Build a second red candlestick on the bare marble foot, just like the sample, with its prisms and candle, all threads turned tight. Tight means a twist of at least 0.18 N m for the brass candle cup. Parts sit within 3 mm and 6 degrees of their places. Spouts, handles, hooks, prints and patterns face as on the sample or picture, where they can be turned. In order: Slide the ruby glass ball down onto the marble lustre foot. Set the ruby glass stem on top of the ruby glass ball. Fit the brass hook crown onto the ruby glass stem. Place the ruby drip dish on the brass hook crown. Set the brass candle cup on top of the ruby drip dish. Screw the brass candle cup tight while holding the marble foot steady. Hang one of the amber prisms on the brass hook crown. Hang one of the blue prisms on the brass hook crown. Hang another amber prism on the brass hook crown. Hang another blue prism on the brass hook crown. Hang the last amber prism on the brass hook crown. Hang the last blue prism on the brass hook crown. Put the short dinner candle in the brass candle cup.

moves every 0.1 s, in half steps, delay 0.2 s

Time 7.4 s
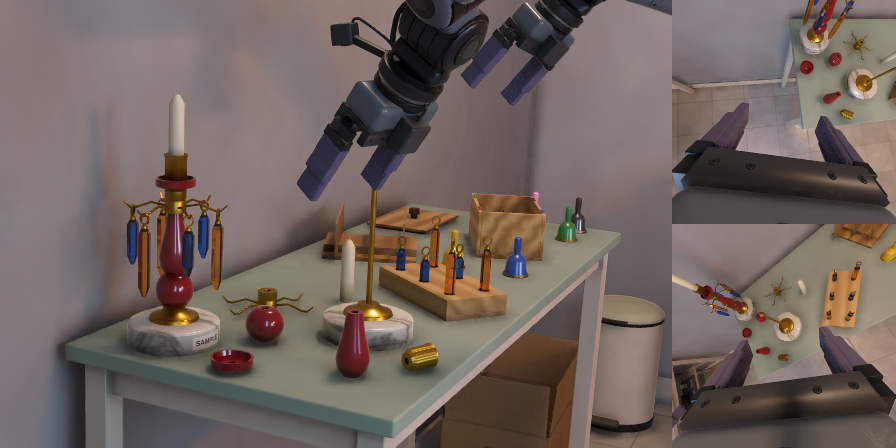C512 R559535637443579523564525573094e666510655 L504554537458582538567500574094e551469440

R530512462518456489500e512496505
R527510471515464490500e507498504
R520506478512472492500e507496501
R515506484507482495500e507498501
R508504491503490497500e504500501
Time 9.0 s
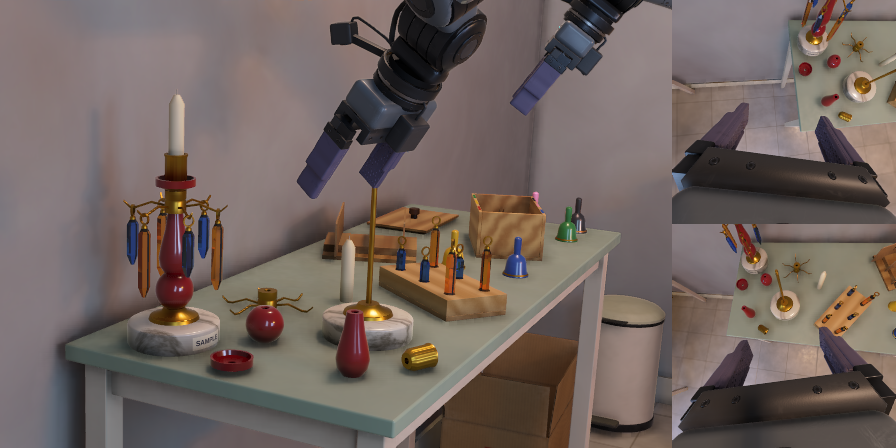C512 R567539631444582511520500598094e668507665 L503554542457582538566500575094e552469445

B531448519
B533446520
B533446520
B531448519
B528453517
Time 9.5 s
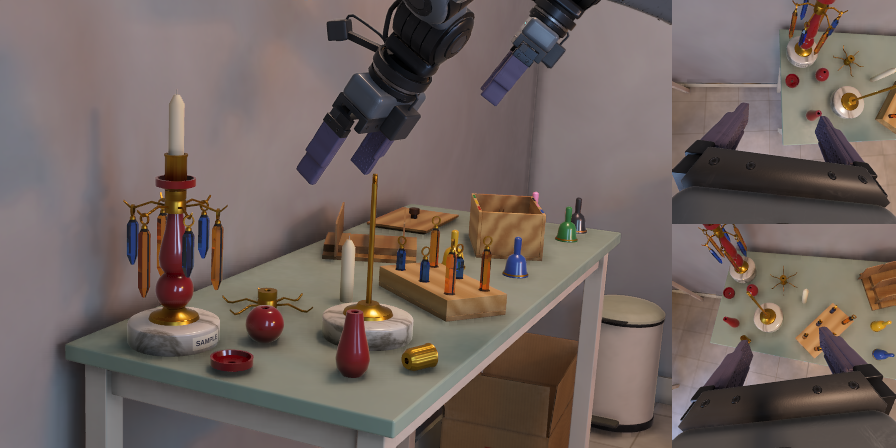C512 R559539657443582507513500599094e658507698 L502554564455582535561500579094e557469471

B525459515
B520466512
B515475509
B509486505
hold
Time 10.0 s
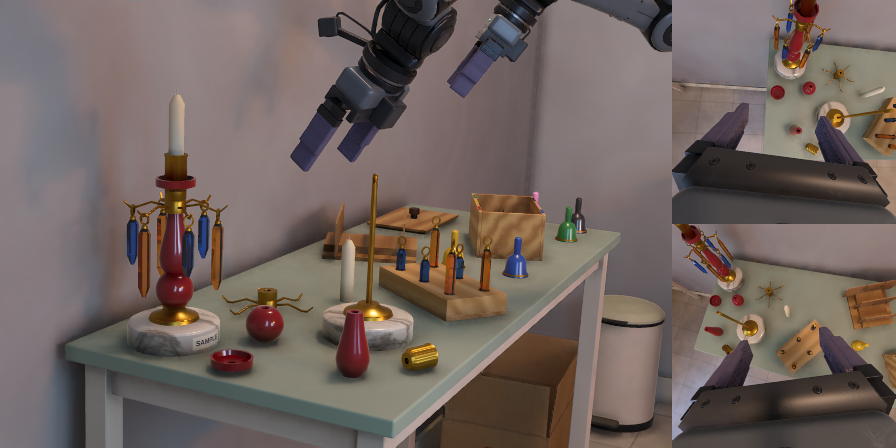C512 R550539681443582504507500600094e646507728 L499554585452582532556500583094e560469495

hold
hold
hold
hold
hold
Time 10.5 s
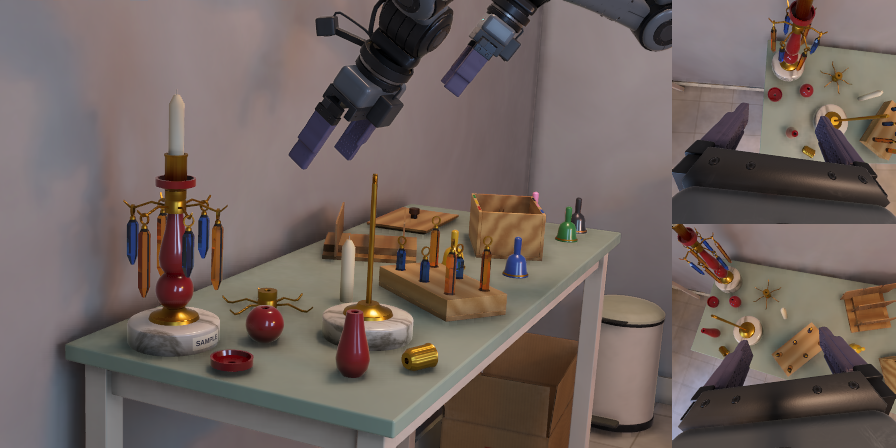C512 R549539684443582503506500600094e644507732 L498554587452582531555500584094e560469498

R500504500e500504500 L500504500
R500514500e500514500 L500514500e500514500
R500528500e500528500 L500526500e500528500
R500538500e501534504 L500538500e500538500
R500548500e501520527 L500548500e501544502
R500550500e499512537 L500550500e501544502
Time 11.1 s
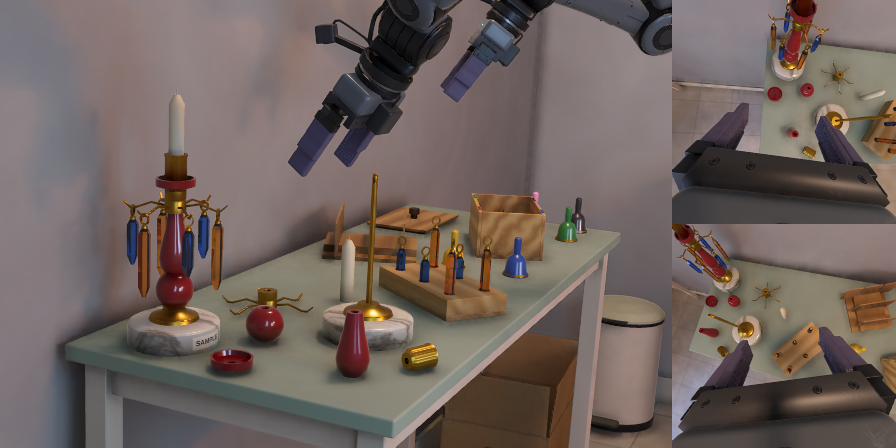C512 R549542684443582503506500600094e644510732 L498557587452582531555500584094e560472499

R501544502e499524521 L501544502e500542500
R500540500e501536504 L500538500e500540500
R499540498e501540502 L500538500e500538500
R500540500e500538503 L500540500e500540500
R500538500e500544497 L499538498e500538500
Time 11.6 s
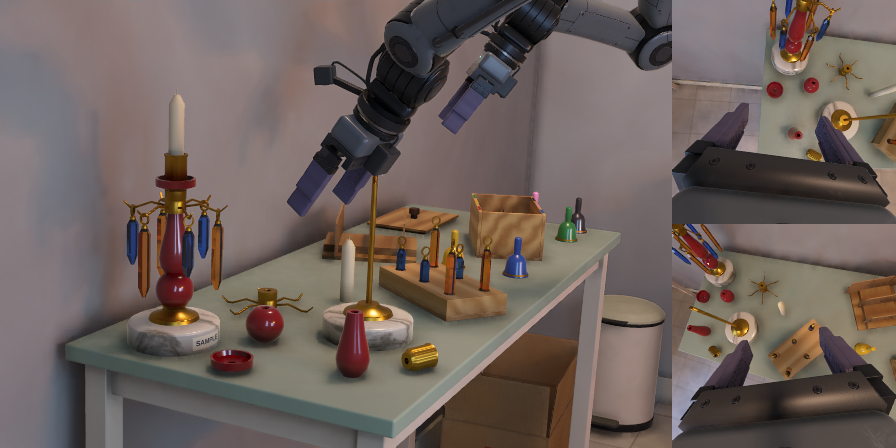C512 R549555684443582503506500600094e644518737 L498570588452582531555500584094e560484499

R502538499e501546494 L500538500e500538500
R502542499e501540502 L500540500e500542500
R500540500e500542500 L501540502e500542500
R498540501e500544497 L500540500e500540500
R500540500e500542497 L499540498e500540500
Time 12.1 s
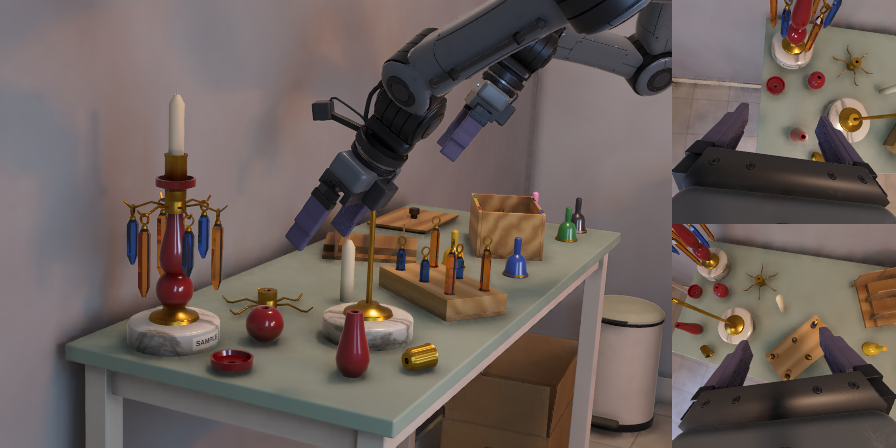C512 R549566684443582503506500600094e644529737 L498581587452582531555500584094e560495499

R500540500e499542498 L500540500e500540500
R500536500e500548490 L500536500e499538498
R500528500e502568460 L500528500e499532498
R502516499e501550466 L500516500e499520498
Re499516488
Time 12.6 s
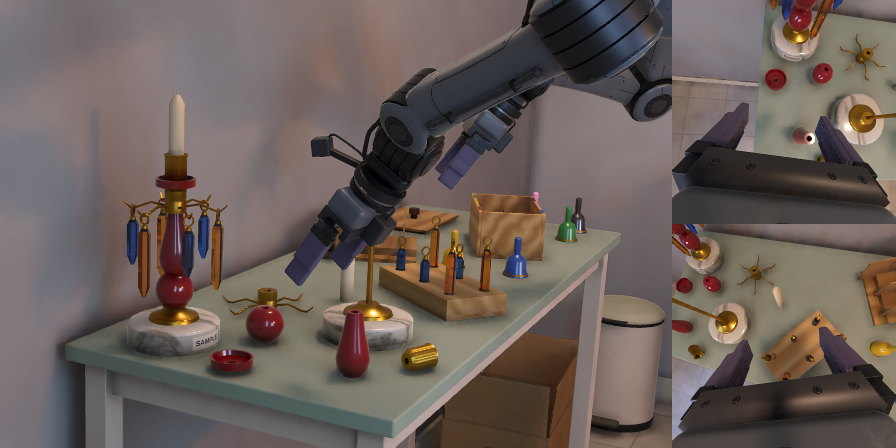C512 R549577684443582503506500600094e644541736 L498592588452582531555500584094e560506499

hold
hold
R500502500
hold
L497504510501498502488
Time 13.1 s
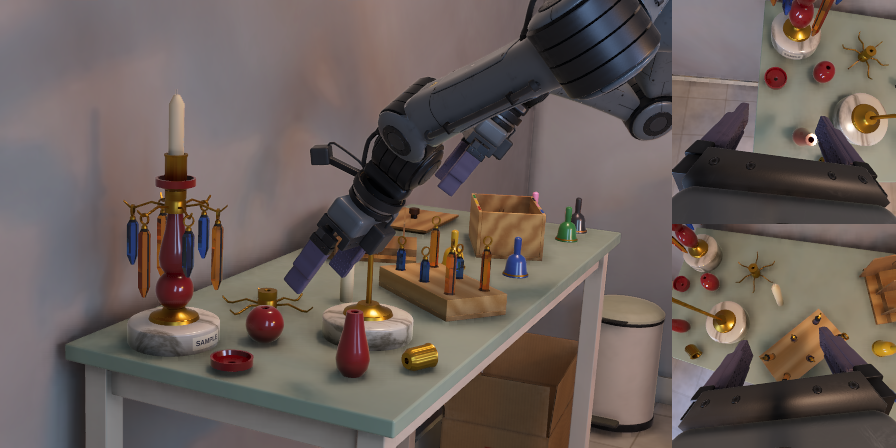C512 R549579684443582503506500600094e644547732 L498594588452582531555500584094e560509499

L494510528502496503500
L491516550502492506500
L488518576505486509500
L488520591506484513500
L487520597507484515500
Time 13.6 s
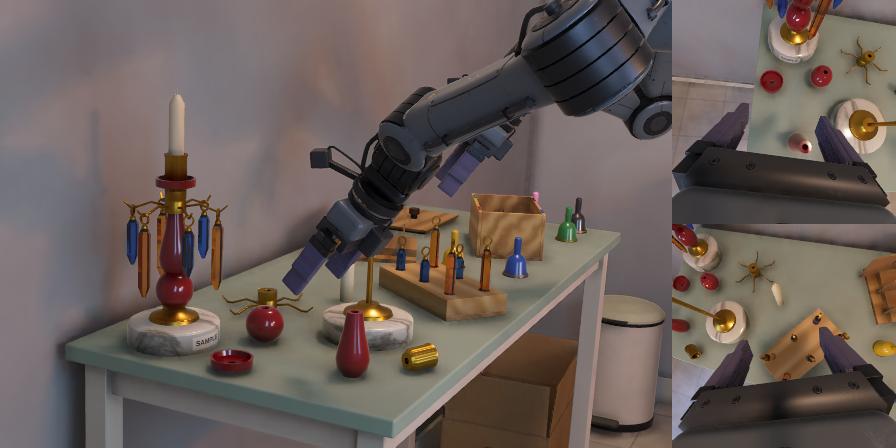C512 R549579684443582503506500600094e644547732 L497596593449580531552500585087e559515502

L485524594506484513500
L481530586506484513500
L479534570506486511500
L478536546505488509500
R499500498 L480534526503492508500
